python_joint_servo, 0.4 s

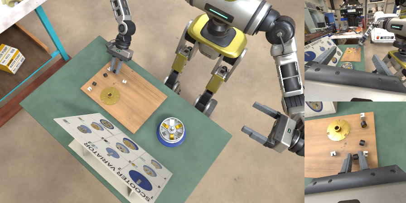R joints 85 82 -121 130 -157 45 75, 404 -308 23, 63 5 -78, 8 -100 0, 21. L joints 29 44 13 90 -49 101 -70, 402 283 307, 1 -100 -7, -96 1 -30, 110. Torso joints 410. Base. Camera 794 141 1002, -34 -20 -92, -56 83 3
right.servo_j([1.491, 1.430, -2.107, 2.265, -2.743, 0.779, 1.307])
right.gripper.move(0.021)
left.servo_j([0.511, 0.766, 0.220, 1.572, -0.852, 1.766, -1.216])
left.gripper.move(0.110)
torso.move(0.410)
base.move(0.000, 0.000, 0.000)

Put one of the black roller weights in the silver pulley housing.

right.gripper.move(0.013)
